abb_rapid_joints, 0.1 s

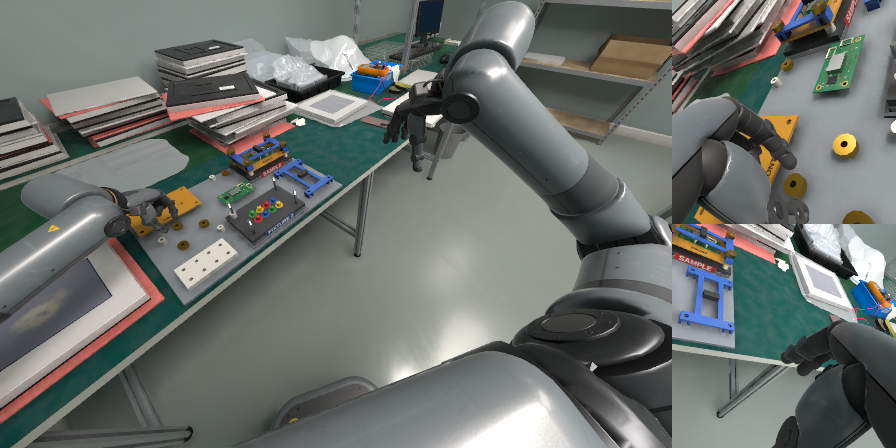R joints 25 71 3 133 67 -97 46, 504 -291 264, 0 0 -100, 100 0 0, 96, tips 17 -13 122, 29 106 123, 6 107 125, -18 107 121. L joints 33 70 -35 108 55 -55 31, 637 294 81, 7 -1 -100, -97 21 -7, 17, tips 17 -24 123, 26 -69 125, 6 -44 75, -13 -40 66. Torso joints 525. Base. Camera 125 -23 526, 63 -19 -75, -29 -96 0
T_ROB_R: MoveAbsJ [24.8,70.9,3.1,132.8,66.9,-97.0,45.5], vmax, fine, tool0;
T_ROB_R: g_MoveTo 96.0;
T_ROB_R: Set_thumb [16.8,-12.7,121.9];
T_ROB_R: Set_index [29.1,106.0,123.5];
T_ROB_R: Set_middle [5.6,107.0,124.6];
T_ROB_R: Set_ring [-18.0,106.8,121.1];
T_ROB_L: MoveAbsJ [32.7,69.6,-35.4,107.7,54.7,-55.4,31.4], vmax, fine, tool0;
T_ROB_L: g_MoveTo 16.6;
T_ROB_L: Set_thumb [17.0,-23.5,123.4];
T_ROB_L: Set_index [25.5,-69.2,125.1];
T_ROB_L: Set_middle [5.6,-44.1,74.7];
T_ROB_L: Set_ring [-13.1,-40.2,66.4];
Set_torso [524.5];
Set_base [0.0,0.0,0.0];

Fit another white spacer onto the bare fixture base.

T_ROB_L: MoveAbsJ [29.0,72.0,-34.0,105.4,57.5,-51.0,27.1], vmax, fine, tool0;
T_ROB_L: g_MoveTo 16.7;
T_ROB_L: Set_thumb [17.2,-23.9,123.3];
T_ROB_L: Set_index [25.3,-69.1,125.1];
T_ROB_L: Set_middle [5.6,-44.0,74.2];
T_ROB_L: Set_ring [-13.2,-40.2,66.5];
